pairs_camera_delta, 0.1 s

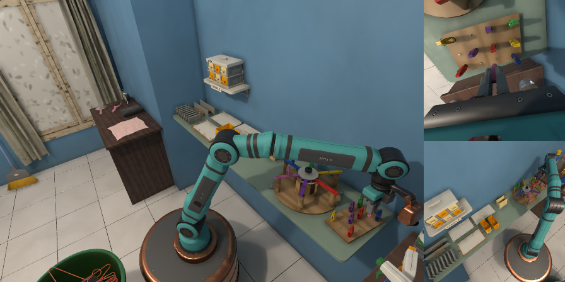R 602 258 882, 11 83 55, 91 -31 28, 9. Base. Camera 1718, -11 -83 -55

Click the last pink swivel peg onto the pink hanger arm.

position x=-56 y=-41 z=-6 rotation rx=+0.0 ry=-0.5 rz=-0.2 grip=-9 | base forward=+0 left=+0 turn_left=+0.0
